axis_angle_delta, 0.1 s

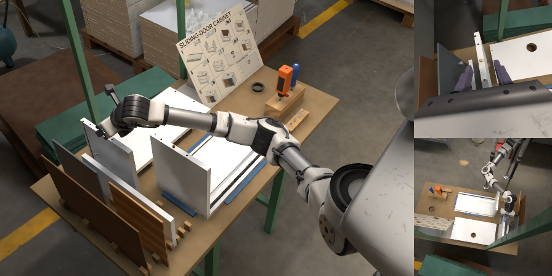R 958 34 270, 69 -1 -72, -1 -100 1, 48. Base. Camera 201 508 1114, 43 -54 -72, -78 -63 1

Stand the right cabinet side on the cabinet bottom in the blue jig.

position: 0.5 0.2 -0.9; gripper: 3.9
base: 0.0 0.0 0.0
